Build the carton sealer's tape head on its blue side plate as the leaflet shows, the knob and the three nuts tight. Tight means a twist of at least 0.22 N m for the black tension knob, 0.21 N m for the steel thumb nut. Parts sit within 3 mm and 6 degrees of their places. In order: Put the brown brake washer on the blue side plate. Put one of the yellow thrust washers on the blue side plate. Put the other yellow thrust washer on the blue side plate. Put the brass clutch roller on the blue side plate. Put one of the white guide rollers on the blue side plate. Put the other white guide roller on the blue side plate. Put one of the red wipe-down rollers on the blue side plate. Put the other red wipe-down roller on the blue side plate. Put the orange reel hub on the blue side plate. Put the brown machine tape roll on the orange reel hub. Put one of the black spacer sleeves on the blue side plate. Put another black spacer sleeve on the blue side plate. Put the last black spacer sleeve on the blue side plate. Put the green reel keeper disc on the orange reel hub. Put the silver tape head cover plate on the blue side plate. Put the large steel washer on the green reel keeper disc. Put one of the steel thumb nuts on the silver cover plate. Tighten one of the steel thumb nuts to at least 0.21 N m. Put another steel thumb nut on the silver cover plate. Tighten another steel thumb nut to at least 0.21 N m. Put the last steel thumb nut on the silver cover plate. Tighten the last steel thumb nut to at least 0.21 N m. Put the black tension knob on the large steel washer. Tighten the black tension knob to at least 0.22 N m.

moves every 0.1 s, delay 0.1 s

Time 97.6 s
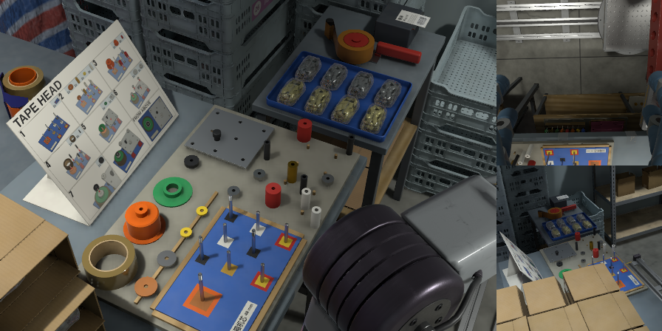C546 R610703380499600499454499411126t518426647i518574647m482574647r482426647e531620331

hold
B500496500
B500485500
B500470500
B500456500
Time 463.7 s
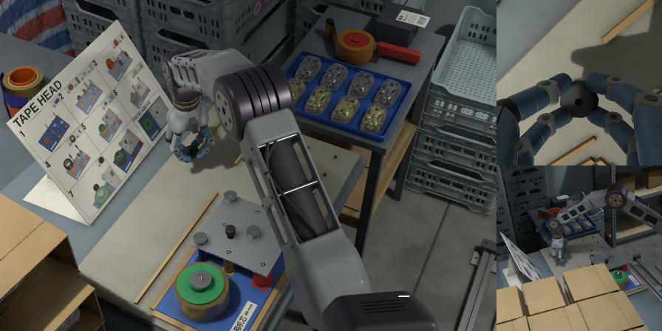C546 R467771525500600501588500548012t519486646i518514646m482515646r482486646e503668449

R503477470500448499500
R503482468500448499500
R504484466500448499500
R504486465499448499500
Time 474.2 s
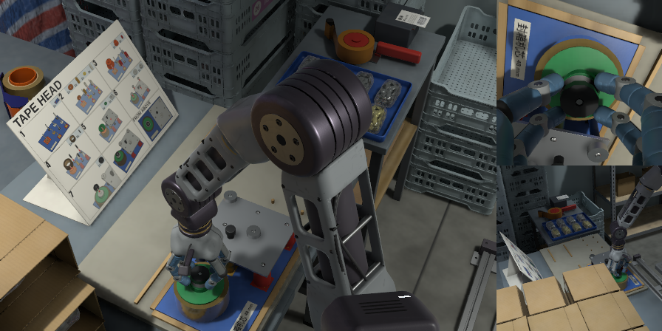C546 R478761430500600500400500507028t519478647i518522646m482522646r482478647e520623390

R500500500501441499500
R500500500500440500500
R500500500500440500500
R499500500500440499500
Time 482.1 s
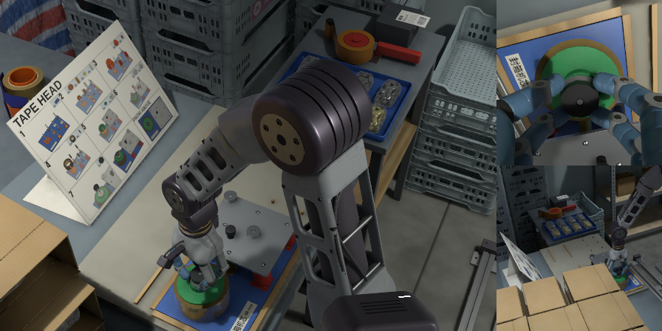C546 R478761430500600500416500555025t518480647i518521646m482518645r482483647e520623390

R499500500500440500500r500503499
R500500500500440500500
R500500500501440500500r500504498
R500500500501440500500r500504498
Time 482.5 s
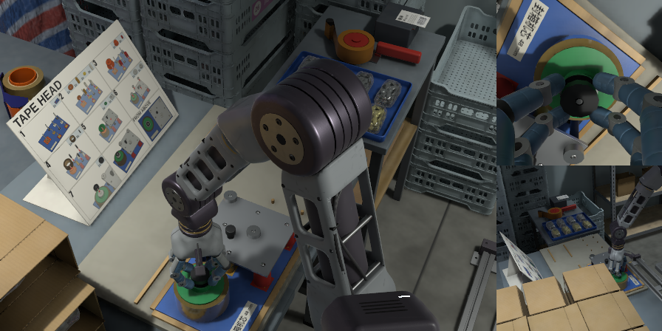C546 R478761431500600500404500474025t518480647i518521646m482518645r482483647e520623390

R500500499500440499500
R500500499500440499500r500504499
R500500500500440499500
R500500500501440500500r500504499
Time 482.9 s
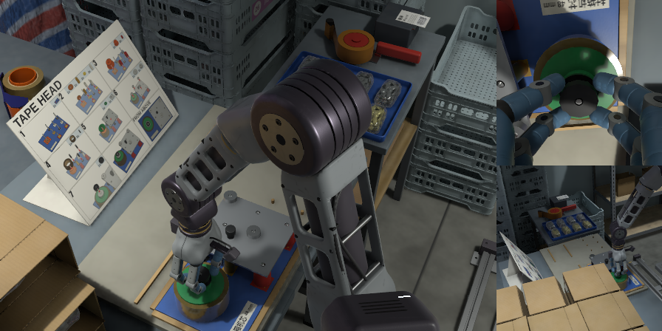C546 R478761430500600500457500410025t518480647i518521646m482518645r482483647e519623390

R500500499501440500500
R500500499500440500500
R500501499500455499500r500505499
R500500500500478499500r500504499
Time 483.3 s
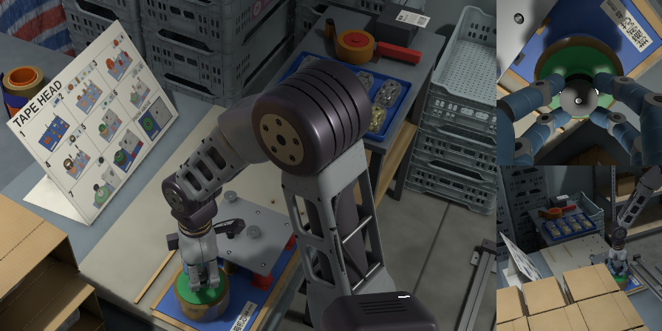C546 R478761430500600500538500408025t518480647i518521646m482518645r482485646e520623390

hold
hold
Ri500501500m500503501
R501500500500501500500t500504500i500497501m500500502r500501500
R501500500500502501500t500505500i500496500m500498501r500501500
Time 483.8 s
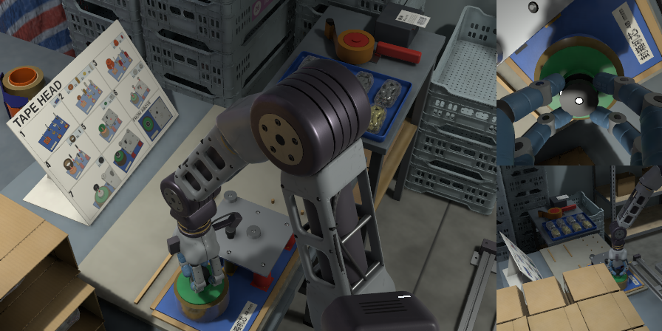C546 R478761430500600500547500412025t518480647i518521646m482519645r482485647e519623390

R500500500500504501500t500505500m500497501r500499500
R500500500500507500500i500495500m500495500r500501500
R500500500500513500500t500500499i500495500m500495500
R500500500500521500500t500501500i500499500m500499500
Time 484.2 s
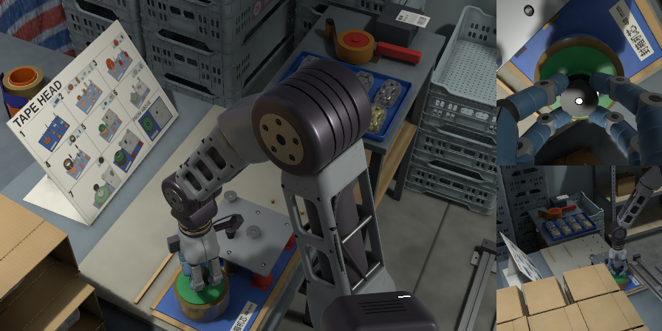C546 R478761430500600500541500409018t518483647i518517647m482516647r482485647e519623390

R500500500500535500500t500506498i500495498m500494498r500507498
R500501500500547500500t500511497i500490496m500489495r500512495
R500501500499553500500t500513495i500486494m500485493r500516493
R501500500499554500500
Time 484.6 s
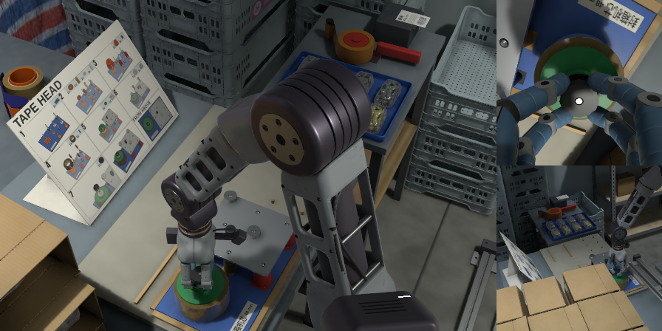C546 R478761431500600500488500401015t519485647i518515646m482515646r482486646e519623390

R501500500500554501500r500514494
R501500499500554501500t500510496
R500500499499554500500
R500500499499555500500
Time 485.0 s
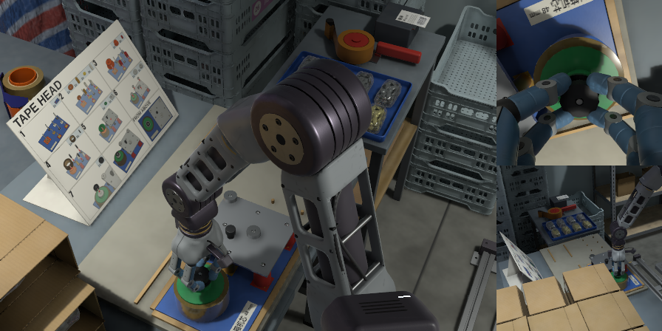C546 R478761431500600500422500437013t519485646i518515646m482514646r482487646e519623390

R500500499500555500500
R500499499500554501500
R500500499499554501500
R500500499499554501500
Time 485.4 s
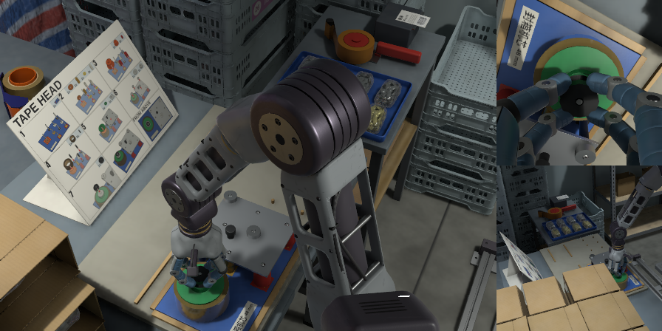C546 R478761431500600500400500509013t519485646i518515646m482514646r482487646e519623390

R500499499500554500500
R500500499500555500500
R500500499500555501500
R499500500500554501500
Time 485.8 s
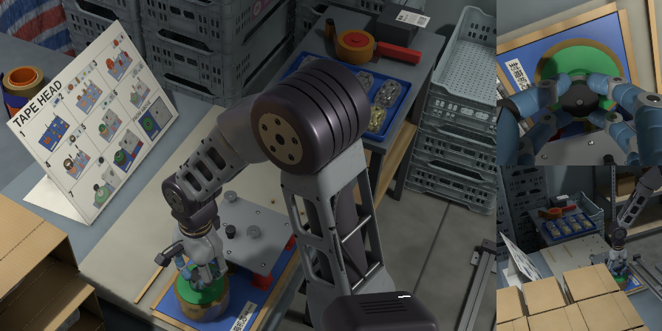C546 R478762431500600500436500577013t519486646i518515646m482515646r482487646e519623390

R499500500500554501500
R499499500499554501500
R499499500500554501500
R499500500500554500500
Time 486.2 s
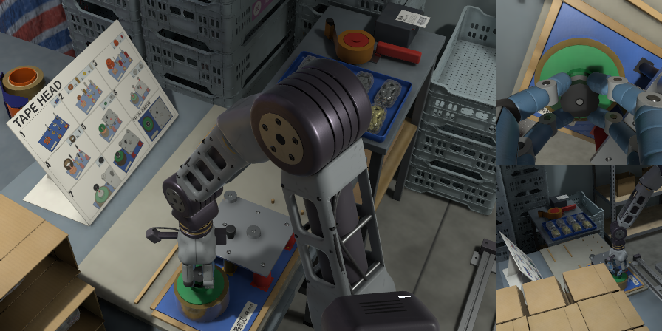C546 R478762430500600500507500600013t519486646i518515646m482515646r482487646e519623390

R499500500500555500500
R500500500500555501500
R500500500500554501500
R500500500500554501500
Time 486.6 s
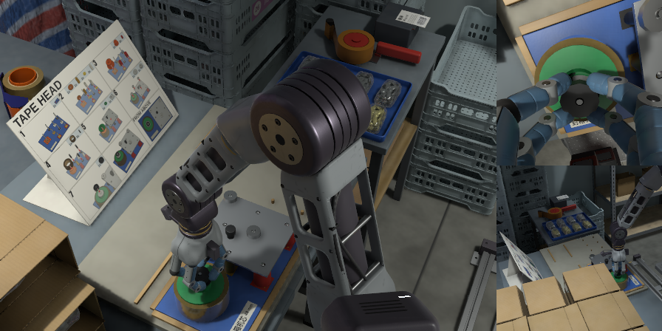C546 R478762430500600501575500566013t519486646i518515646m482514646r482487646e519623390

R500500500499554500500
R500500500499554500500
R500500500500555500500
R500500500500551500500
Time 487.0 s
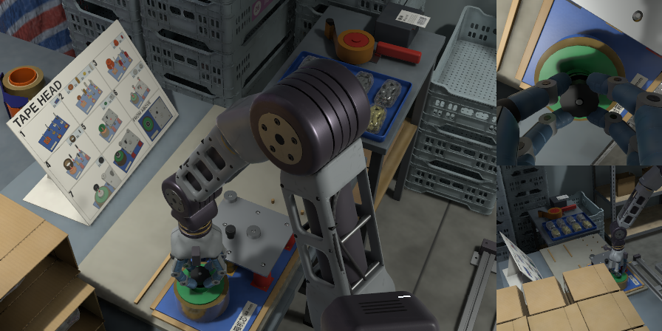C546 R478762430500600500600500495013t519486646i518515646m482514646r482487646e519623390

R500500500500533500500
R500500500500513500500
hold
hold
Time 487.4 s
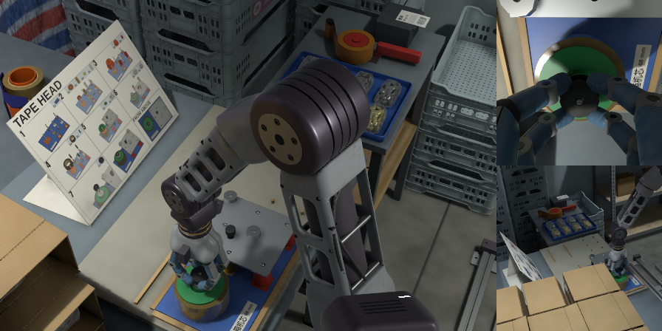C546 R478762430500600500590500457013t519486646i518515646m482514646r482487646e519623390

R501500500500499500500t499505499i500493498m500493498r500507498
R501500500500497500500t500499500i500499500m500499500r500501500
R500500500500494500500i500501500m500501500r500499500
R500500500500488500500
R500500500500470500500t500500499i500501499m500501499r500500499
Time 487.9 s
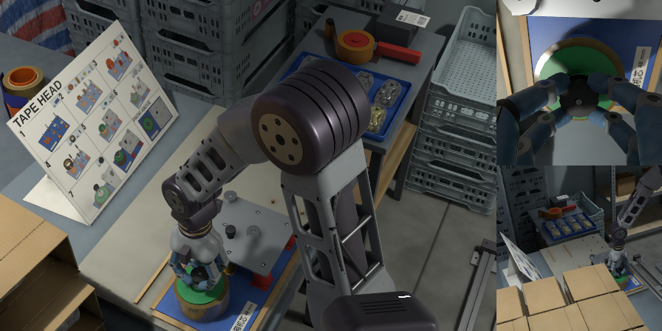C546 R478762430500600500592500461016t519484647i518516646m482515646r482485647e519623390

R500500500500452500500t500499500m500501500
R500500500500442499500t500494500i500504500m500506500r500496499
R500499500501440499500t499493500i500505500m500507500r500494499
R500499500501440500500t499493500i500506500m500508500r500493500
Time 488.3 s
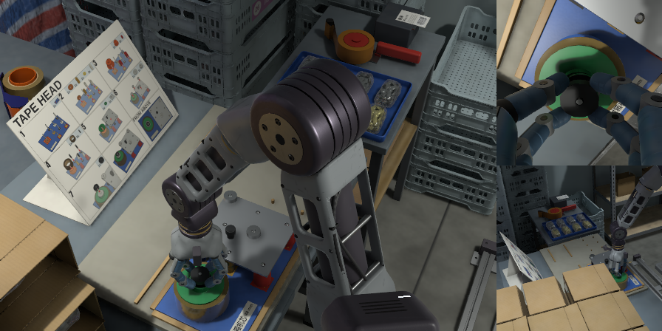C546 R478762430500600500598500519020t519482646i518519646m482517646r482483646e519623390

R500499500500440500500t499498501i500503501m500504501r500496501
R500500500500440499500i500500501m500500501r500499501
R500500500500440500500t500502500
R500500500500440500500
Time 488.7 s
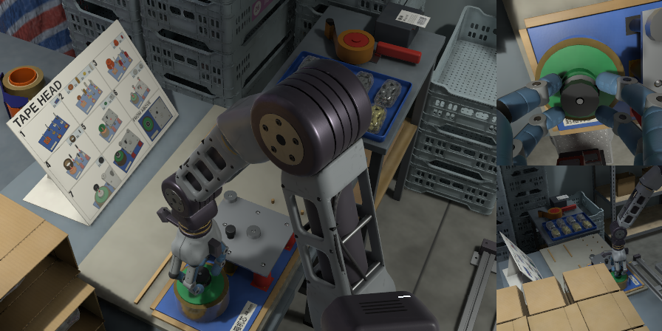C546 R478761430500600500550500586031t518477647i518524647m482524646r482477646e519623390

R500500501500440500500
R500500500501440499500
R500500500501441500500
R500500500500441500500
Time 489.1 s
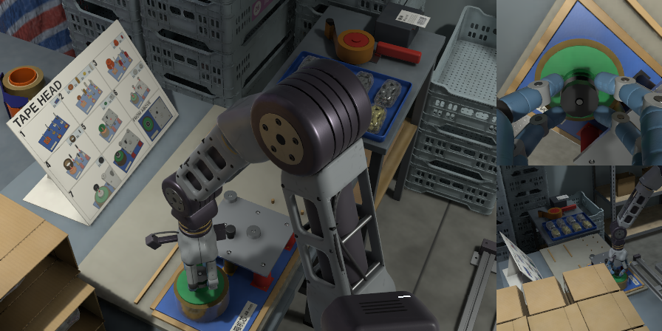C546 R478761430500600500468500595028t518478646i518522647m482522647r482478646e519623390

R500500500500440499500
R500500500501440499500
R500500500501440500500
R500500500500440500500
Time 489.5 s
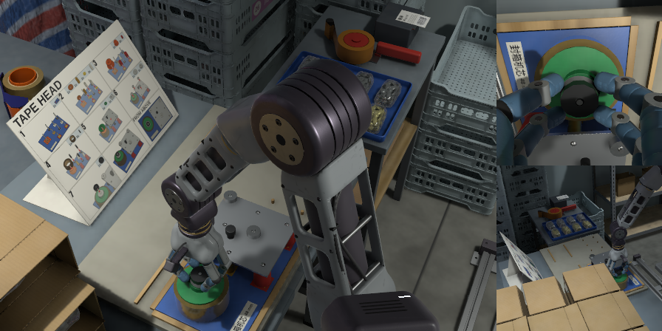C546 R478761430500600500412500548028t518478646i518522647m482522647r482478646e519623390

R500500500500440499500
R500500500500440499500
R500500500501440500500
R500500500501441500500
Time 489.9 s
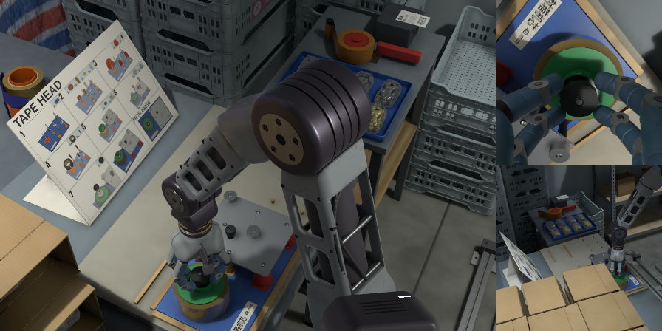C546 R478761430500600500411500455028t518478646i518522647m482522647r482478646e519623390

R500500500501441499500
R500501500500440499500
R500500500500440499500
R500500500500440500500
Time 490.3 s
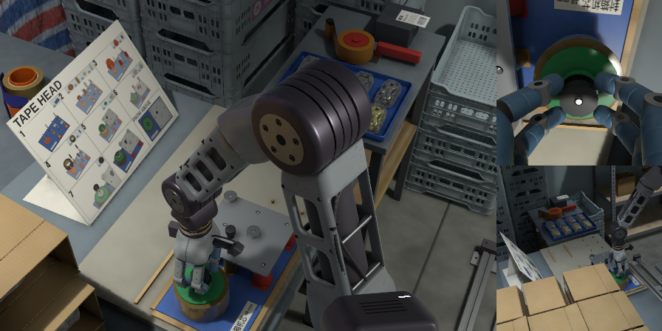C546 R478761430500600500475500403028t518478646i518522647m482522647r482478646e519623390

R500500500501444500500
R500500500501464500500
R500500500500486500500
hold
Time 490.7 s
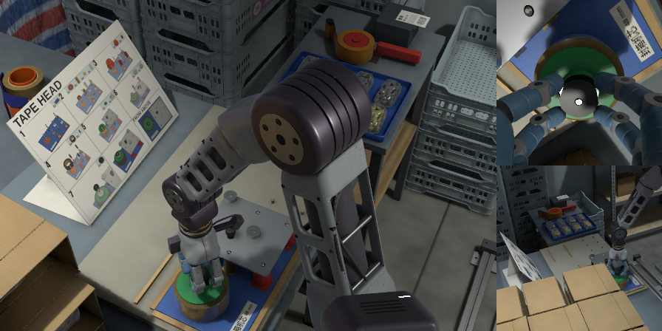C546 R478761430500600500546501411028t518478646i518522647m482522647r482478646e519623390

R500500500500500500500
Rt500501500i500497500m500498500r500501500
R500500500500501500500t500505500i500494500m500495500r500505500
R500500500500503500500m500495500
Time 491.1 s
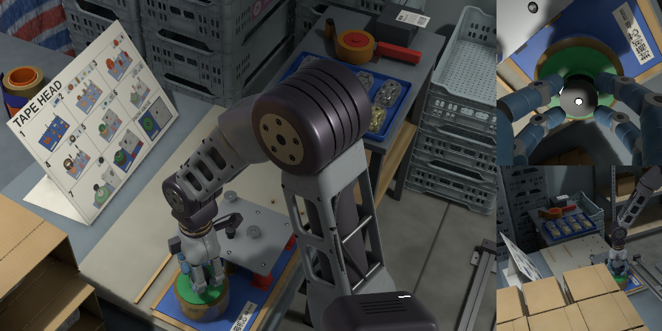C546 R478761430500600500548500412027t518478646i518522647m482522647r482478646e520623390

R500500500500504500500t500505500i500494500m500495500r500505500
R500500500500506500500t501500500i500494500m500495500r500505500
R500500500500513500500i500499499m500495500r500505500
R500500500500521500500t500503499i500495498m500496499r500503499
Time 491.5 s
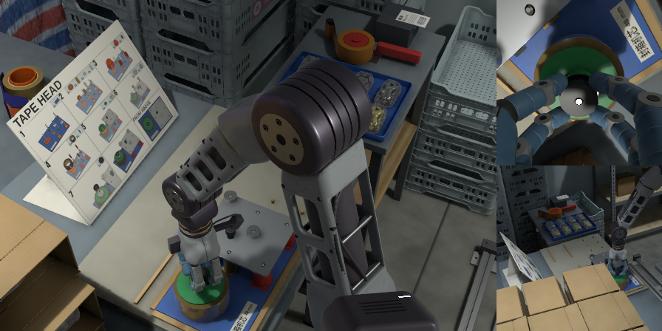C546 R478761430500600500543500410018t518482647i518517648m482517647r482483647e520623390

R500500500500535500500t499508497i500491496m500491496r500508497
R500501500500547500500t499509497i500488495m500489495r500510495
R500500500499553500500m500488495r500511495
R500500500499554501500t500508498i500489496r500511496
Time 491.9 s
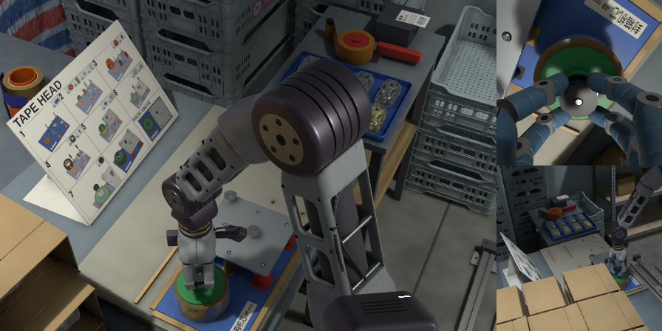C546 R478761430500600501498501400015t519483646i518515646m482516647r482484646e519623390

R500500500500554501500t500509497i500488496m500487495r500512496
R500499500500554500500t500510496i500486495m500485494r500513495
R500500500499554500500r500514494
R500500500499555501500
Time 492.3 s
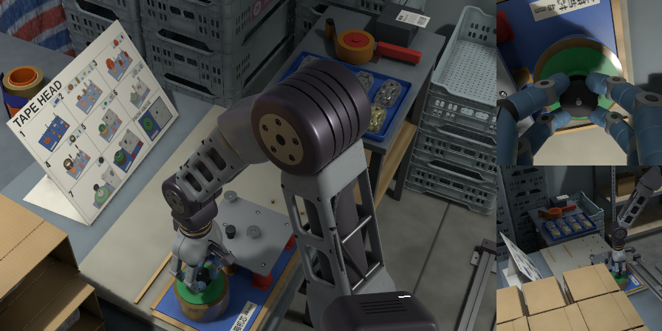C546 R478761430500600501429500430014t519484646i518514646m482516646r482485646e519623390

R500500500500555501500r500514495
R500500500500554500500r500513495
R500500500500554500500
R500500500500554500500
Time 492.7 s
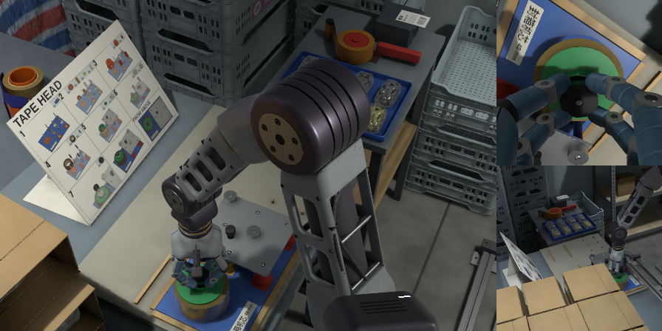C546 R478762430500600500400500490013t519485646i518514646m482516646r482485646e519623390

R500500500500554501500
R500500500500554501500
R500500500500555501500
R500500500499555500500
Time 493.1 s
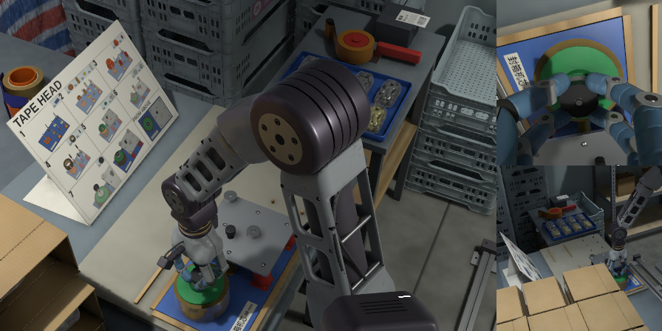C546 R478762431500600501428500570013t519485646i518514646m482516646r482485646e519623390

R500500500499554501500
R500500499500554501500
R500500499500554500500
R500500500500554500500
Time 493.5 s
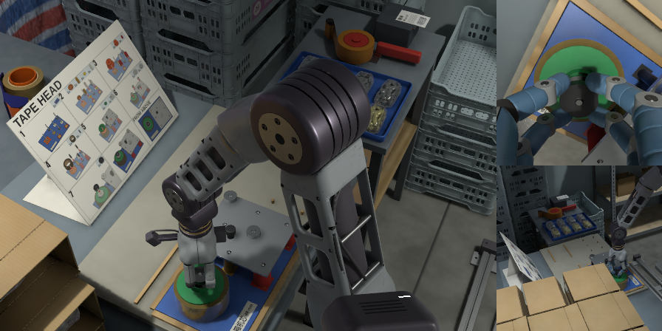C546 R478762431500600500498500600013t519485646i518514646m482516646r482485646e519623390

R500500500500555500500
R500500499500555501500
R500500499499554501500
R500500500499554501500
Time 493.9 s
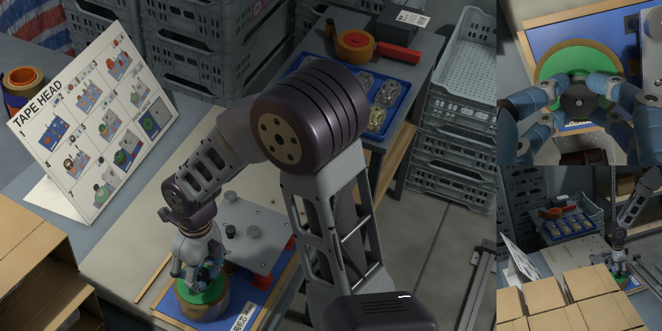C546 R478762431500600500569500573013t519485646i518514646m482516646r482486646e519624390

R500500500499554500500i500485494
R500500500500554500500
R500500499500554500500
R500500499500551500500
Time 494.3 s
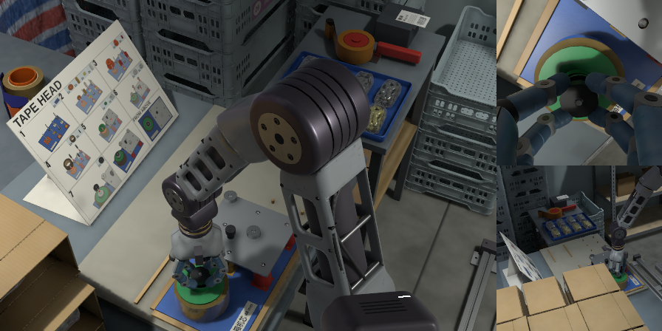C546 R478762431500600500600500505013t519485646i518514646m482515646r482486646e519624390

R500500500500533500500
R500500500500513500500
Rt499508497i500488495m500488495r500510496
Rt499507498i500490496m500490496r500507498
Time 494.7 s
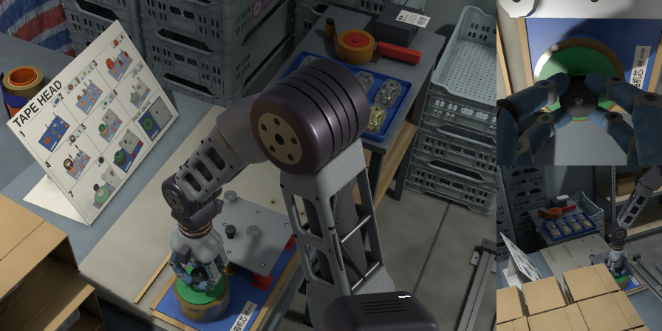C546 R478762430500600500591500458013t519484646i518514646m482515646r482486646e519624390

Rt499505498i500493497m500492497r500506498
Rt500502499i500497499m500497499r500502499
R500500500500498500500t500500499i500500501m500501500r500501500
R500500500500494500500i500501500r500500499
R500500500500487500500t500499500m500501500
R500500500500470500500i500501499m500501500r500500499
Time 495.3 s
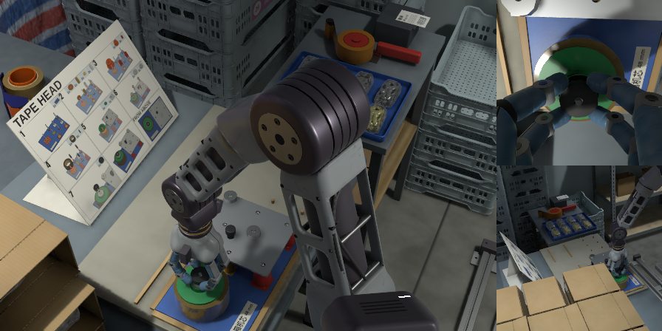C546 R478762430500600500592500461016t519483646i518515647m482517646r482484646e519623390

R500500500500452500500t500497500i500502499m500503500r500498500
R500499500500442500500t500496500i500503499m500504500r500496500
R500499500501440500500t500498500i500503500r500496500
R500499500501440500500i500502500
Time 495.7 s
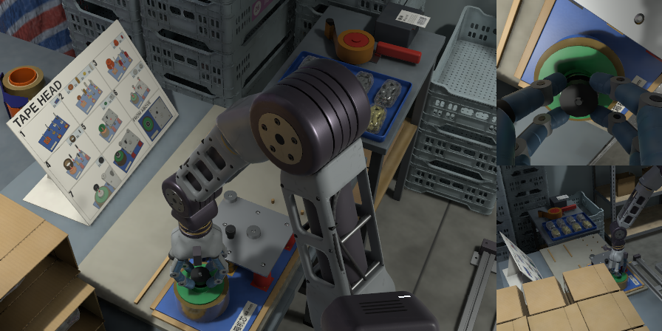C546 R478762430500600500598500519022t519480646i518519646m482519646r482481646e519623390

R500500500500441499500i500502500r500499500
R500500500500441499500t500499500i500502500m500501500
R500500500500440500500
R500500500500440500500t499498501r500499501
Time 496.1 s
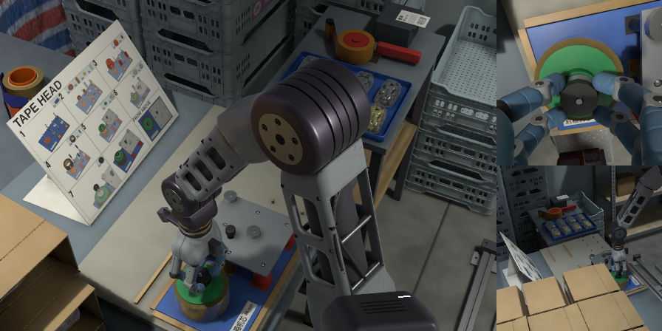C546 R478761430500600500551500586025t519480646i518521646m482521647r482479646e519623390

R500500500501440500500
R499500500501440500500
R500500500500440499500
R500501500500440499500
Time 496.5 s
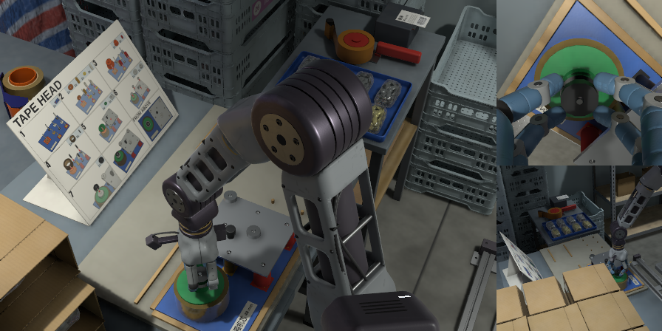C546 R478761430500600501468499595028t518478647i518521646m482522647r482478647e520623390

R500500500500440500500
R500500500500440500500
R500500500501441499500
R500500500501441499500
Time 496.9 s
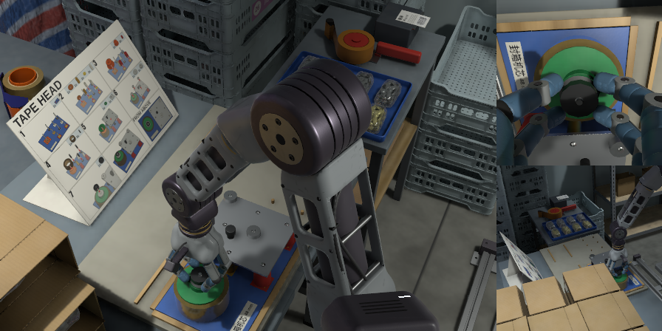C546 R478761430500600500407500538028t518478647i518522646m482522647r482478647e519623390

R500500500500440500500
R500500500500440500500
R500500500500440499500
R500500500501440499500
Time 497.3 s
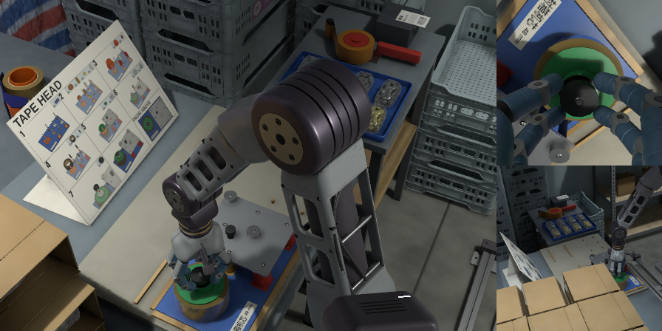C546 R478761430500600500410500455028t518478647i518522646m482522647r482478647e519623390

R500500500501440500500
R500500500500440500500
R500500500500440499500
R500500500501440499500
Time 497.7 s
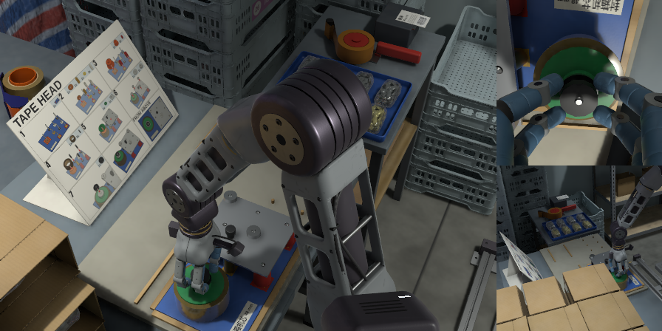C546 R478761430500600500475500403028t518478647i518522646m482522647r482478647e519623390

R500499500501444500500
R500500500500464500500
hold
R500500500500498500500
